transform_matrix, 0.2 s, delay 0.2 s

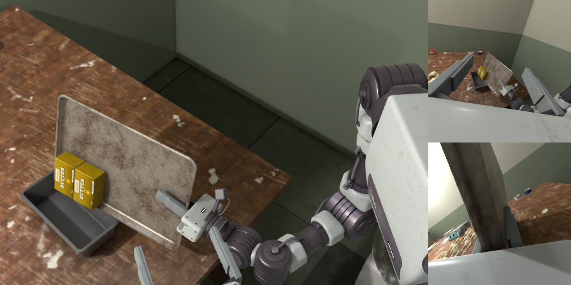R 512 -265 1061, 76 -62 20, -56 -77 -30, 18. L 488 72 1383, 24 -97 -7, -97 -24 -7, 104. Camera 506 475 2093, -10 -64 -76, -99 11 4
right matrix: -0.341 -0.556 0.758 0.512 -0.122 -0.774 -0.622 -0.265 0.932 -0.304 0.196 1.061; gripper: 0.018
left matrix: -0.050 -0.969 0.243 0.488 -0.086 -0.239 -0.967 0.072 0.995 -0.069 -0.071 1.383; gripper: 0.104

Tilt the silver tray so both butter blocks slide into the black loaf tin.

right matrix: -0.352 -0.553 0.755 0.516 -0.066 -0.790 -0.610 -0.259 0.934 -0.264 0.241 1.066; gripper: 0.000
left matrix: -0.052 -0.969 0.243 0.487 -0.086 -0.238 -0.967 0.072 0.995 -0.071 -0.071 1.384
